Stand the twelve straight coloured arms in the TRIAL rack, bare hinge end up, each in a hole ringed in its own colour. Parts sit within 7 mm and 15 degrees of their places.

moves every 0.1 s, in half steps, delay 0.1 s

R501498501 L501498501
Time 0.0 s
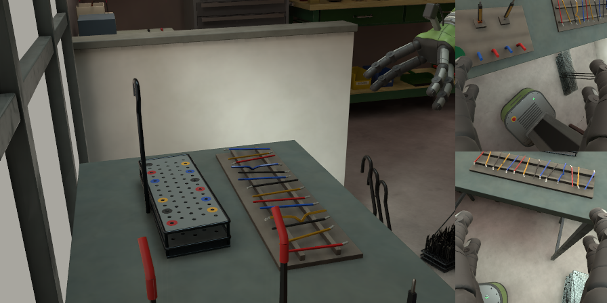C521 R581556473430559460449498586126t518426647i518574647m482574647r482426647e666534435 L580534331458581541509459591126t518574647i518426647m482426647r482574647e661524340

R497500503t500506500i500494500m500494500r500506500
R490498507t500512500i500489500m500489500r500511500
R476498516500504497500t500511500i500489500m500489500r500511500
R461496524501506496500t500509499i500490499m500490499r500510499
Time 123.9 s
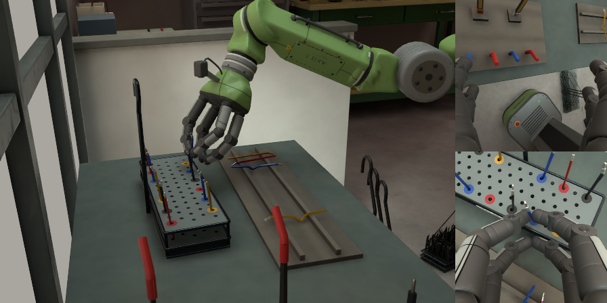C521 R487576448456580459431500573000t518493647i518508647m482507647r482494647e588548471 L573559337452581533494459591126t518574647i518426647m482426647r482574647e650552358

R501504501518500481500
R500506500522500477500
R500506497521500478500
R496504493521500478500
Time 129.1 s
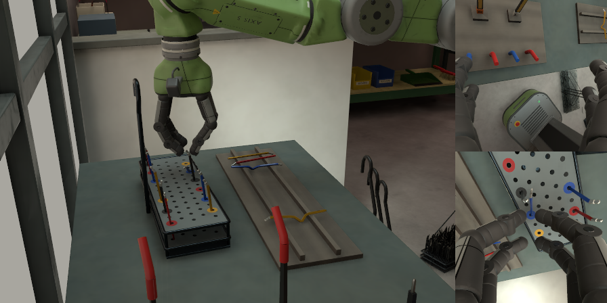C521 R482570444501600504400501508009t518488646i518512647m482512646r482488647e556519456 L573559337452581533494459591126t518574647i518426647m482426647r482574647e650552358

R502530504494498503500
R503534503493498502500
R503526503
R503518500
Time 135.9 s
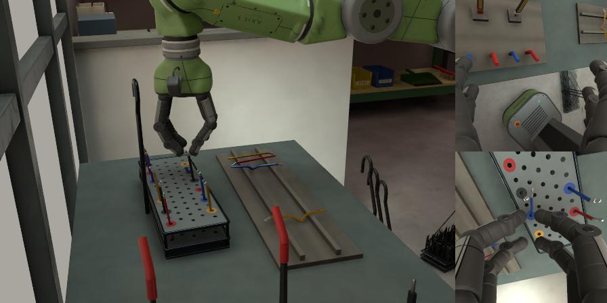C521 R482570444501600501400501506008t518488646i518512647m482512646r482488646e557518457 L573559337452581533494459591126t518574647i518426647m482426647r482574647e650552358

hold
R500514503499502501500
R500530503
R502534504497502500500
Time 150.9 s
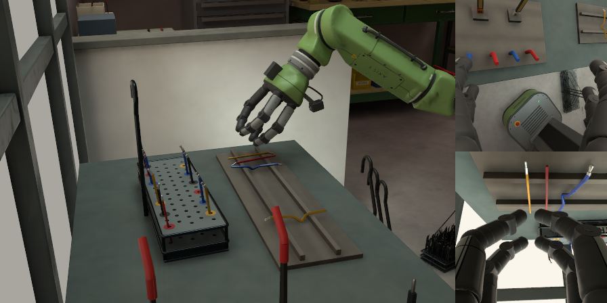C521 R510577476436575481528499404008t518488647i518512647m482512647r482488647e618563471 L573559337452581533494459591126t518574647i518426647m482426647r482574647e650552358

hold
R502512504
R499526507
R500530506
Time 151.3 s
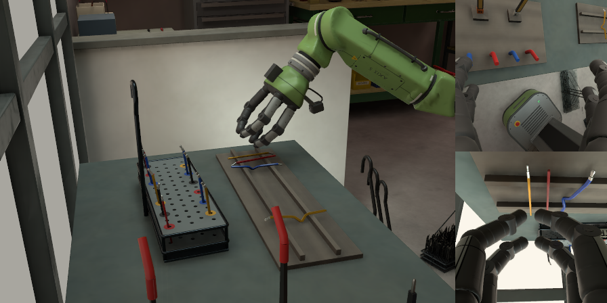C521 R510579476436575481528500404008t518488647i518512647m482512647r482488647e618563471 L573559337452581533494459591126t518574647i518426647m482426647r482574647e650552358

R500524503
R503516500
R503506503499496501500
R500502508499488501500
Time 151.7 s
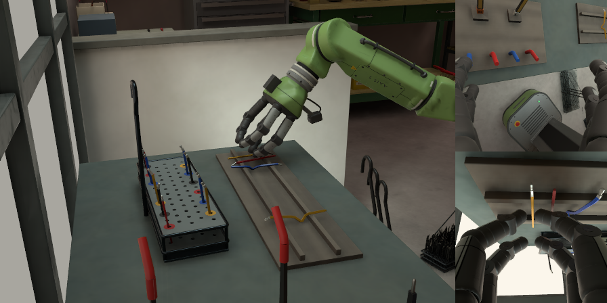C521 R509584477436575481529500404008t518488647i518512647m482512647r482488647e619565471 L573559337452581533494459591126t518574647i518426647m482426647r482574647e650552358

R498500514500478500500
R499502510500476500500
R502502504500480500500
R503504500500488500500
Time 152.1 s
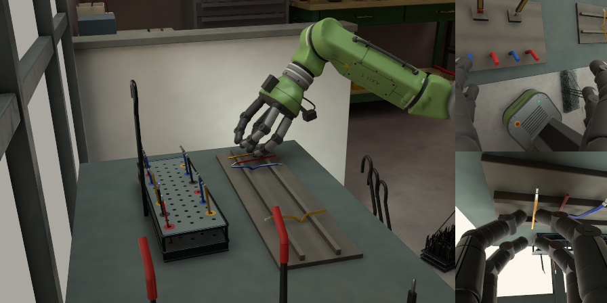C521 R509585478439574472542500409008t518488647i518512647m482512647r482488647e616564473 L573559337452581533494459591126t518574647i518426647m482426647r482574647e650552358

R503504497
hold
hold
hold
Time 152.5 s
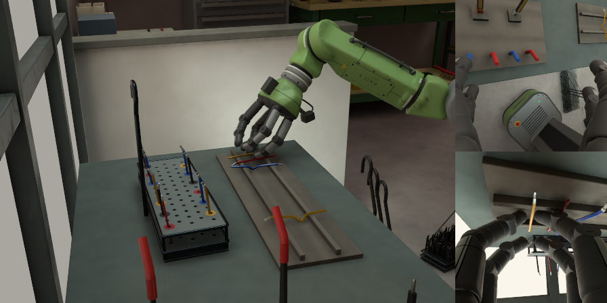C521 R509585478440575470545500411007t518488647i518512647m482512647r482488647e615564473 L573559337452581533494459591126t518574647i518426647m482426647r482574647e650552358

Rt500506500i500495500m500494500r500505500
hold
Rt500506500i500494500m500494500r500505500
Rt500502499i500498499m500498499r500502499
Rt500504498i500495497m500496498r500504498
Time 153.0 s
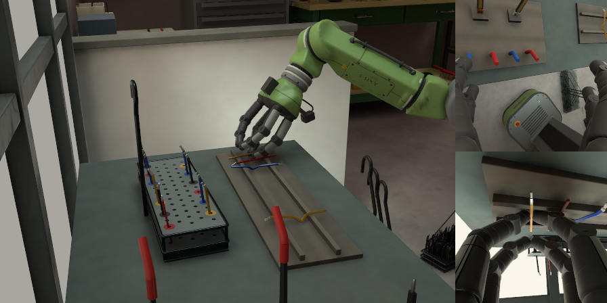C521 R509585478440575470545500411000t518493648i518509648m482507647r482492647e615564473 L573559337452581533494459591126t518574647i518426647m482426647r482574647e650552358

hold
Rt500505498i500493498m500495498r500505499
Ri500494498
hold
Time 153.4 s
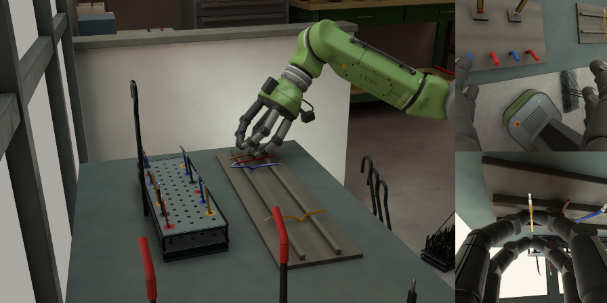C521 R509586478440575470545500411000t518493647i518508647m482506646r482493647e615564473 L573559337452581533494459591126t518574647i518426647m482426647r482574647e650552358

hold
R501488501496506499500
R499476501490512496500
R491460497483520492500
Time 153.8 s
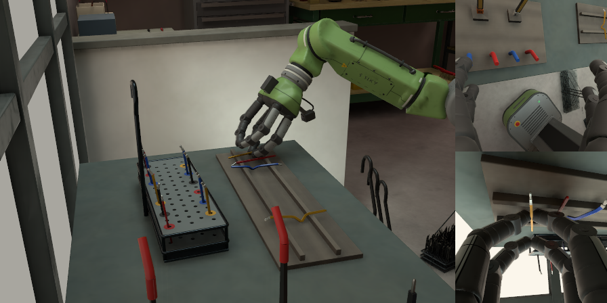C521 R509584478440574470542498409000t518493647i518508647m482506647r482493647e615564473 L573559337452581533494459591126t518574647i518426647m482426647r482574647e650552358

R483450492473532488500
R474448489456554480500
R470452488440574474500e470478505
R468460487431584471500e469482507
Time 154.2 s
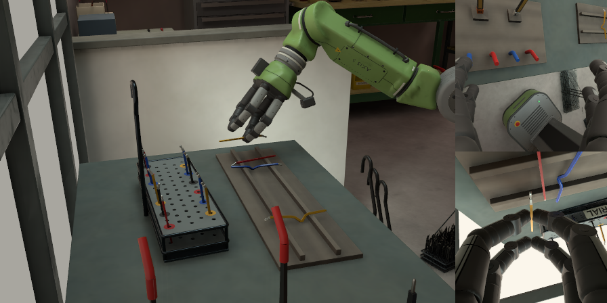C521 R505575476440574470513472405000t518493647i518508647m482506647r482493647e611560474 L573559337452581533494459591126t518574647i518426647m482426647r482574647e650552358

R466464484427586470500e473480502 Le500500500
R467472480424584470500
R468476476424584470500
R471480473424584470500
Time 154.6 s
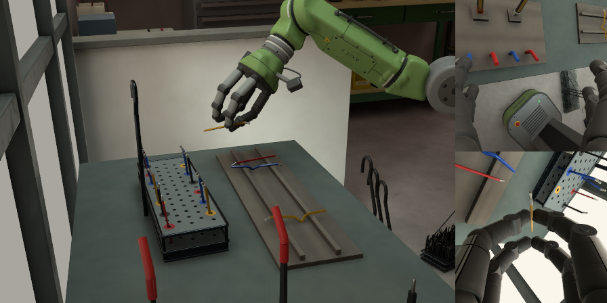C521 R497569473438572469453434441000t518493647i518508647m482506647r482493647e605556475 L573559337452581533494459591126t518574647i518426647m482426647r482574647e650552358

R469482468424584470500
R469486463424582470500
R469488460423582468500
R469492457423582468500
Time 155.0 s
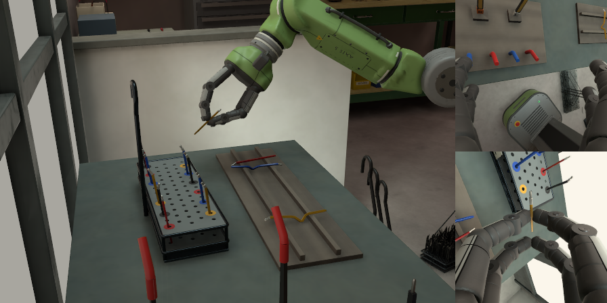C521 R490566466435570469424437515000t518493647i518508647m482506647r482493647e602552474 L573559337452581533494459591126t518574647i518426647m482426647r482574647e650552358

R466492454423580468500
R465498453426574471500
R467502456431568474500
R476506467450550480500
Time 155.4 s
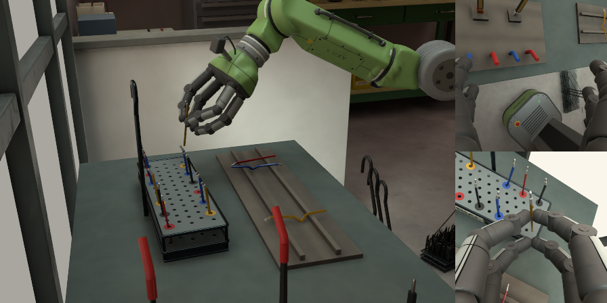C521 R484565457434568468437473573000t518493647i518508647m482506647r482493647e598548472 L573559337452581533494459591126t518574647i518426647m482426647r482574647e650552358

R487506482470532488500
R496504493486514495500
hold
hold
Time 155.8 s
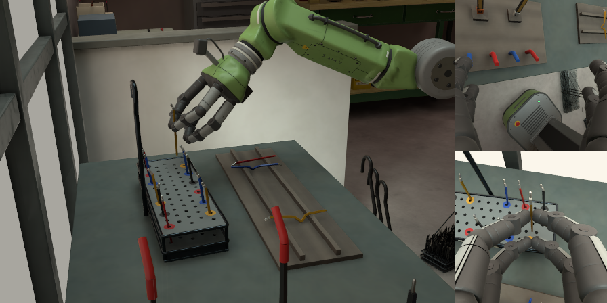C521 R480567453433567468457500590000t518493647i518508647m482506647r482493647e596546470 L573559337452581533494459591126t518574647i518426647m482426647r482574647e650552358

hold
R511506502
R518514501500502500500
R518520501
R513520501
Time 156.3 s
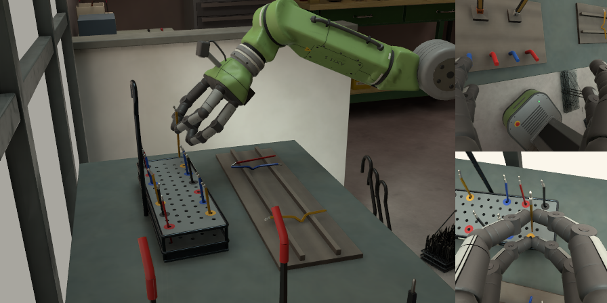C521 R481568453433567469458500591000t518493647i518508647m482506647r482493647e598547470 L573559337452581533494459591126t518574647i518426647m482426647r482574647e650552358

R507518501
R504516501
R501518501
R503522500
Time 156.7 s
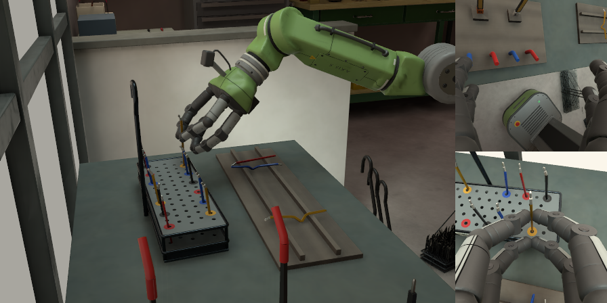C521 R483572453433567469458500591000t518493647i518508647m482506647r482493647e600549470 L573559337452581533494459591126t518574647i518426647m482426647r482574647e650552358

R504516501504500490500
R509510503508500480500
R507500501512500476500
R506498500513500474500
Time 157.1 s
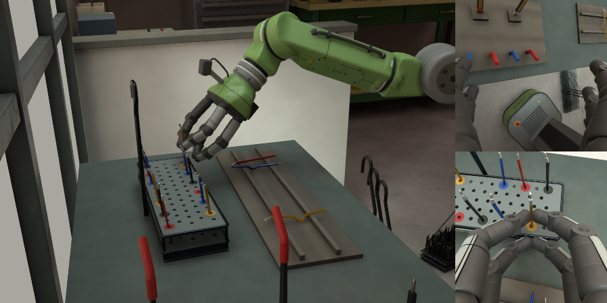C521 R483576453437572471458500591000t518493647i518508647m482506647r482493647e598548470 L573559337452581533494459591126t518574647i518426647m482426647r482574647e650552358

R503492500508500483500
hold
hold
hold
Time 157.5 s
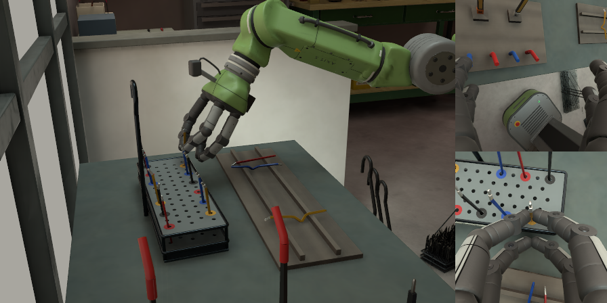C521 R484576453447581475458500591000t518493647i518508647m482506647r482493647e592544470 L573559337452581533494459591126t518574647i518426647m482426647r482574647e650552358

hold
hold
R501498499505500489500
R501498499511500480500
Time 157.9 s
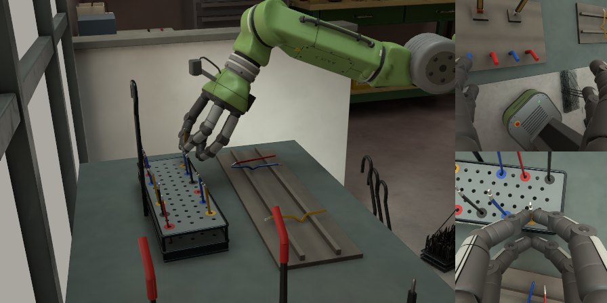C521 R484576453446581475458500591000t518493647i518508647m482506647r482493647e592544470 L573559337452581533494459591126t518574647i518426647m482426647r482574647e650552358

R500498500512500476500
R500504500513500474500
R500504500512500473500
R500504497511500474500
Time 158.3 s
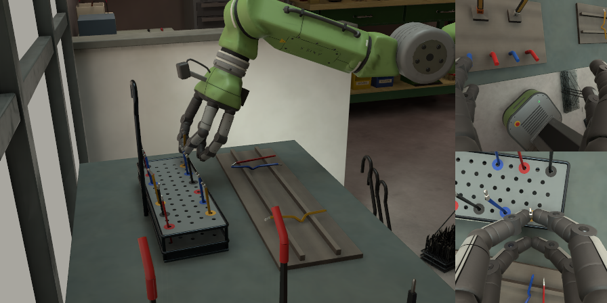C521 R484577453460590482458500591000t518493647i518508647m482506647r482493647e584538468 L573559337452581533494459591126t518574647i518426647m482426647r482574647e650552358

R494504495512500476500
R490500493511500477500t500503499i500495498m500496499r500503499
R493498496508500486500t500501500i500498500m500499500r500501500
R500498497503500494500t500499500i500501500m500501500r500499500
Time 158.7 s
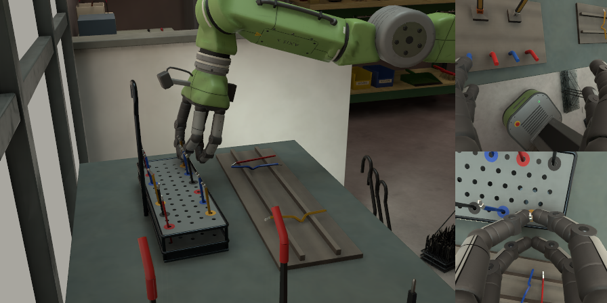C521 R482578453477597489458500591000t518493647i518508647m482506647r482493647e573530466 L573559337452581533494459591126t518574647i518426647m482426647r482574647e650552358

Rt500499500i500502500r500499500
Rt500498500i500502500m500502500r500498500
Rt500498500i500503500m500503500r500497500
Rt500494500i500505500m500506500r500494500
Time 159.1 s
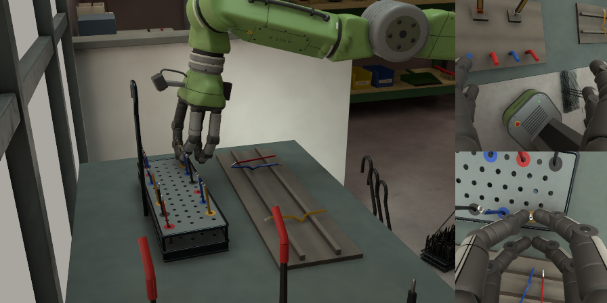C521 R482578453480597490458500591003t518492648i518510647m482508647r482492647e572528465 L573559337452581533494459591126t518574647i518426647m482426647r482574647e651552358

Rt500494499
Rt500496499i500502499
hold
R506496503
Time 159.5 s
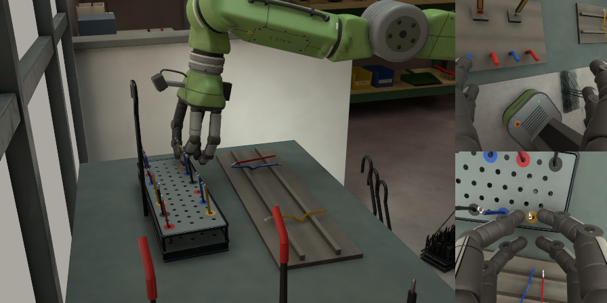C521 R482578453480597490458500591013t518486647i518514647m482513647r482487647e572528465 L573559337452581533494459591126t518574647i518426647m482426647r482574647e650552358

R516488507501500499500r500499499
R532478516503500497500
R558466529504500490500
R582464544506502481500t500503500i500498500m500498499r500502500
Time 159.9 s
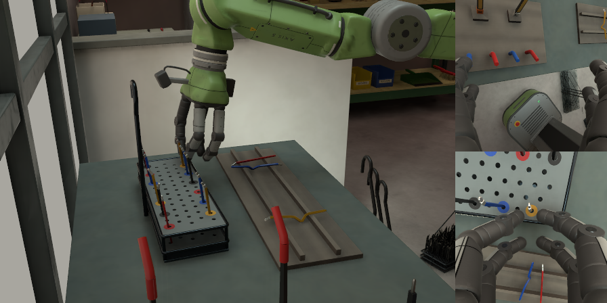C521 R485577454480598491458500591013t518485647i518514646m482514647r482486646e574528466 L573559337452581533494459591126t518574647i518426647m482426647r482574647e650552358

R594470555513504468500t500503499i500496499m500495498r500504499e519474509
R594486558518504454500t500502500i500499500m500499500r500501500e497472506 Le500498500
R582512553521504451500t500502499i500498499m500497499r500502499e479482502
R565534545521504454500i500498499m500497499r500502499e476490499 Le499502499
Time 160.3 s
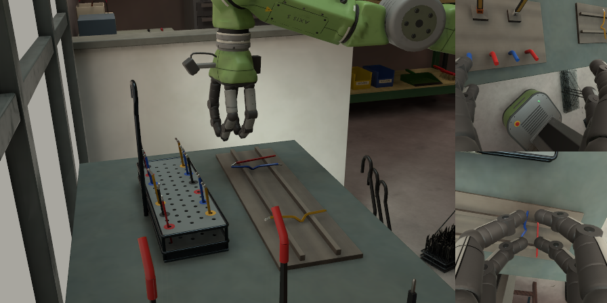C521 R503571464499600499460501592008t518488646i518512646m482511646r482488646e579524468 L573559337452581533494459591126t518574647i518426647m482426647r482574647e651552359

R542538528516504466500t500500501i500500501m500501501r500500501e472498498
R520530514511502477500t500499501m500502501e473502497
R507514504
R506504500501500496500
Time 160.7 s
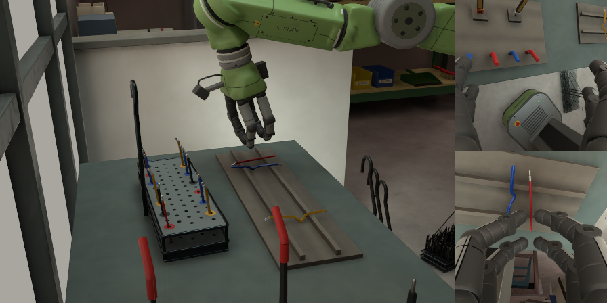C521 R512577471523597509462500593007t518489646i518511646m482510646r482488646e574523468 L573559337452581533494459591126t518574647i518426647m482426647r482574647e650552358

hold
hold
R502514504
R500528506
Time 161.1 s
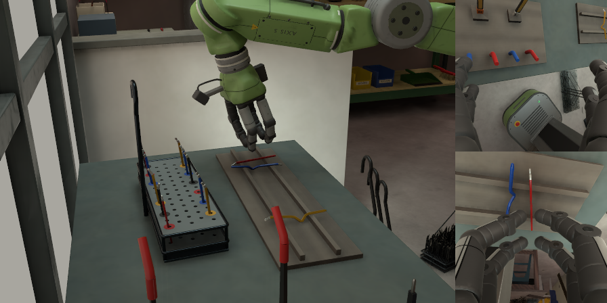C521 R512579471526596511462500593008t518488647i518512647m482512647r482488647e573523468 L573559337452581533494459591126t518574647i518426647m482426647r482574647e650552358

R500530506
R501520501
R503512500
R504506501500502503500
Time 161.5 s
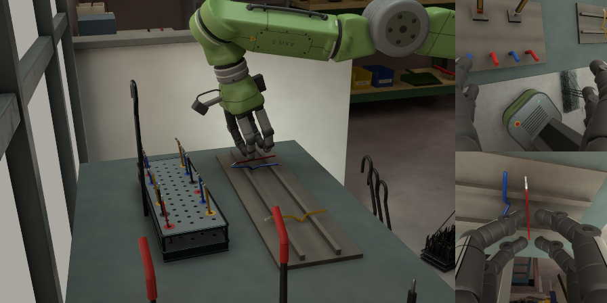C521 R512584472526596510462500593008t518488647i518512647m482512647r482488647e573527468 L573559337452581533494459591126t518574647i518426647m482426647r482574647e650552358

R500500508500514503500
R498498514500524500500
R497502509500526500500
R501506499500522500500
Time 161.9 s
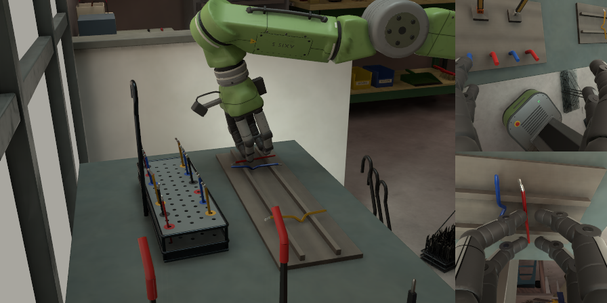C521 R511585473526596508470500595008t518488647i518512647m482512647r482488647e573527469 L573559337452581533494459591126t518574647i518426647m482426647r482574647e650552358

R504506496500514500500
R506504497
R504502498
hold
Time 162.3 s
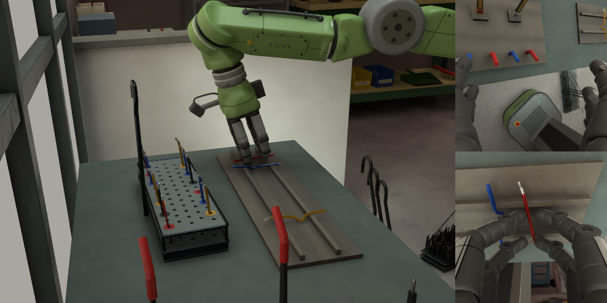C521 R511587473527596505481500598008t518488647i518512647m482512647r482488647e572526470 L573559337452581533494459591126t518574647i518426647m482426647r482574647e650552358

hold
Rt500503500i500497500m500497500r500503500
Rt500505500i500494500m500495500r500506500
Rt500505500m500495500
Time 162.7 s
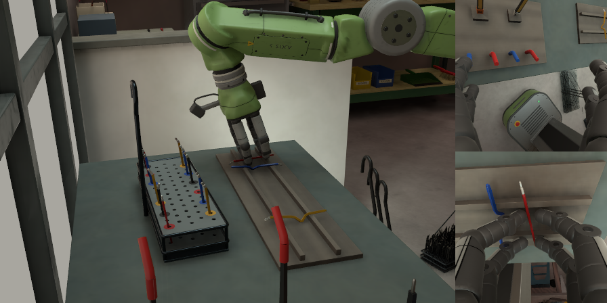C521 R511587473527596505481500598007t518489647i518511647m482511647r482488647e572526470 L573559337452581533494459591126t518574647i518426647m482426647r482574647e650552358

Rt500505500i500494500m500495500r500506500
Rt500502498i500495497m500497498r500504498
Rt500502498i500495497m500497498
hold
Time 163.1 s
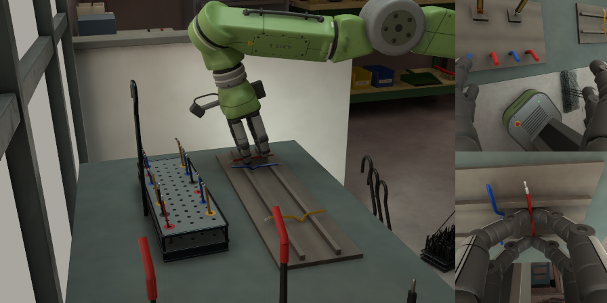C521 R511587473527596505481500598000t518492647i518508648m482507647r482493647e572526470 L573559337452581533494459591126t518574647i518426647m482426647r482574647e650552358

Ri500497499
hold
hold
R504488498499500504500
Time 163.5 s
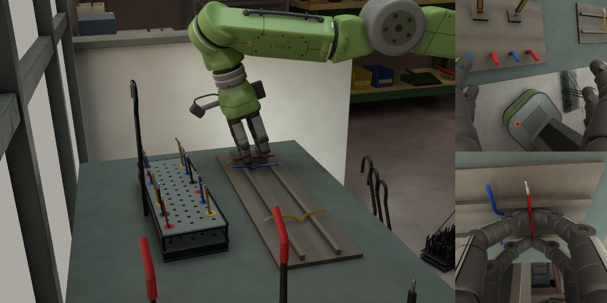C521 R511587473527596505480500598000t518492646i518508647m482507646r482493646e572526470 L573559337452581533494459591126t518574647i518426647m482426647r482574647e650552358

R504474496497500509500e513502498
R500458486498500514500
R496448472496500521500
R493448461493498534500
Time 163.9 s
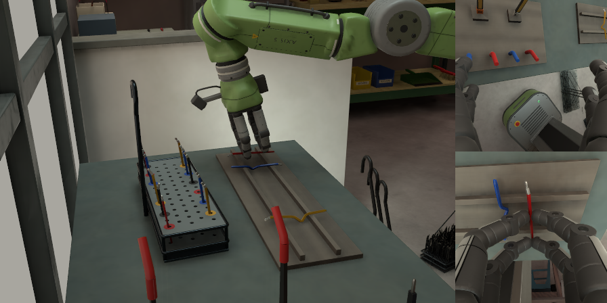C521 R511583472522598504481500598000t518492646i518508647m482507646r482493646e575526469 L573559337452581533494459591126t518574647i518426647m482426647r482574647e650552358

R493456452489498547500
R491464448488500554500e573562492 Le499496499
R488468445486500556500e570572492 Le500494500
R485474442486498556500
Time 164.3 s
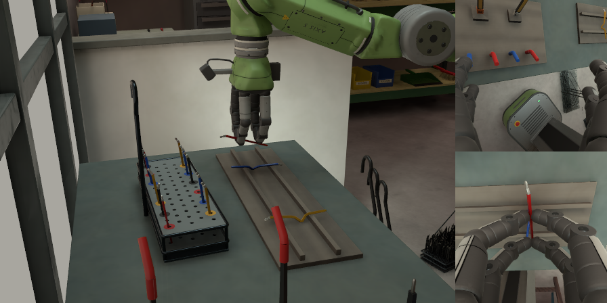C521 R508574462491600498480500598000t518492646i518508647m482507646r482493646e588533468 L573559337452581533494459591126t518574647i518426647m482426647r482574647e650552358

R484478441488498557500
R481482438488500557500
R478484438488500557500
R475486439488500557500
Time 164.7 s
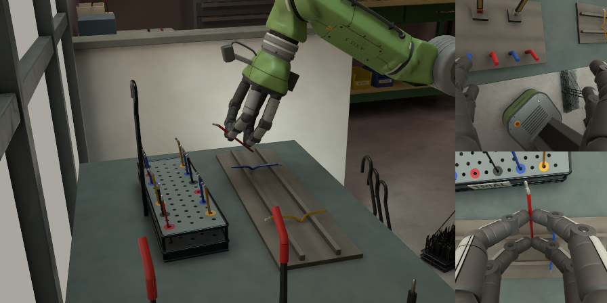C521 R503569450454588489479501598000t518492646i518508647m482507646r482493646e602546466 L573559337452581533494459591126t518574647i518426647m482426647r482574647e650552358

R475488439488498557500
R471492437488498557500
R468496437488500557500
R466502440489500556500
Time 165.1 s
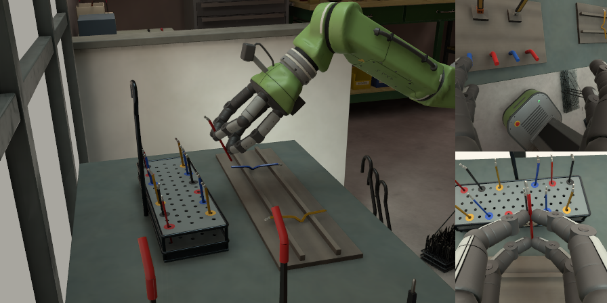C521 R497566437424563482478501597000t518492646i518508647m482507646r482493646e613557466 L573559337452581533494459591126t518574647i518426647m482426647r482574647e650552358

R464508445490500551500
R472512463491500538500
R482512478494498524500
R491506492
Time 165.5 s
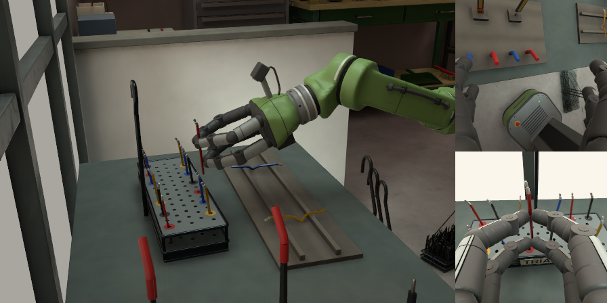C521 R490567426408533479478499598000t518492646i518508647m482507646r482493646e618564466 L573559337452581533494459591126t518574647i518426647m482426647r482574647e650552358

R497500497499500504500
hold
R501500501499500501500
hold
